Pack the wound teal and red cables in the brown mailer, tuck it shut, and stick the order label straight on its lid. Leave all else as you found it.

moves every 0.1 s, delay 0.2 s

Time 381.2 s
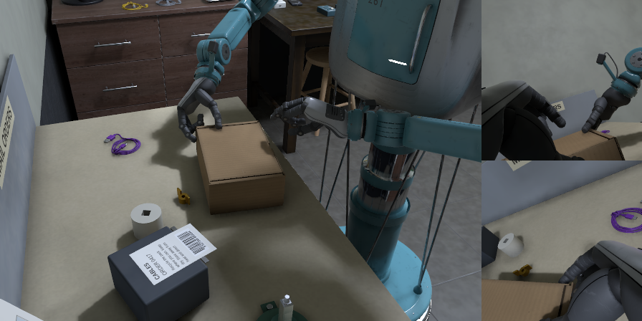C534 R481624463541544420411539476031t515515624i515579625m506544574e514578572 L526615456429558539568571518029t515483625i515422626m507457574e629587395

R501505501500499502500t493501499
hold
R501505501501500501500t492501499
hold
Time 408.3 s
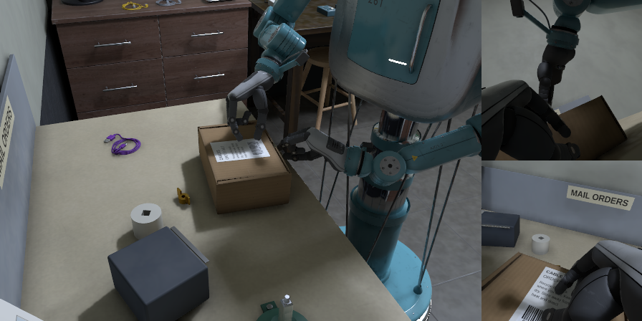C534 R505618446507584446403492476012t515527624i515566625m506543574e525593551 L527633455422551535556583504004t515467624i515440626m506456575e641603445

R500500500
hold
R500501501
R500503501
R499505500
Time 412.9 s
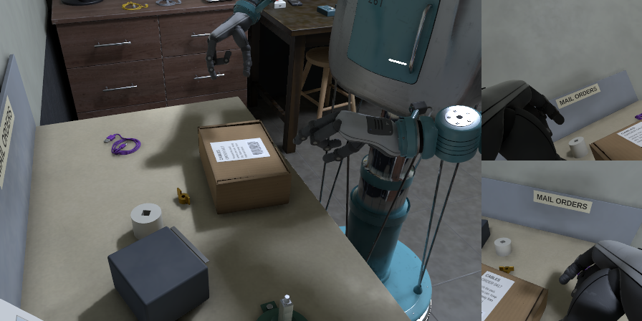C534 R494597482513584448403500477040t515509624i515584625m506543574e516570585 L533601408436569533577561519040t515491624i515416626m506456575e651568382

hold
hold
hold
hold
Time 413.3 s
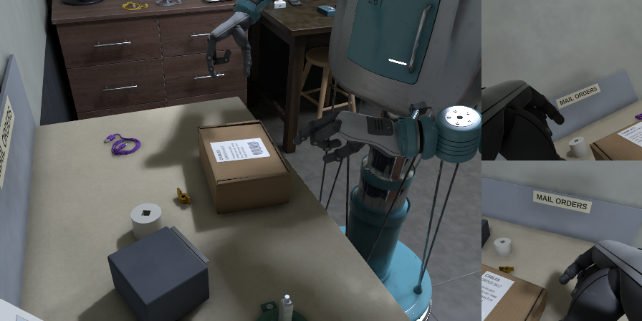C534 R495596482513584448403500477040t515509624i515584625m506543574e516570585 L533601408436569533577562519040t515491624i515416626m506456575e651568382

hold
hold
hold
hold
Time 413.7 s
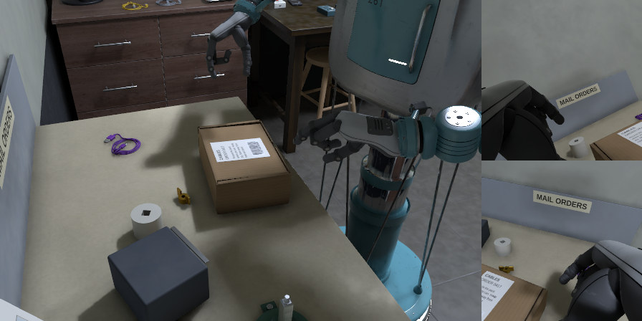C534 R494596482513584448403500477040t515509624i515584625m506543574e516570585 L533601408436569533577562519040t515491624i515416626m506456575e651568382

done
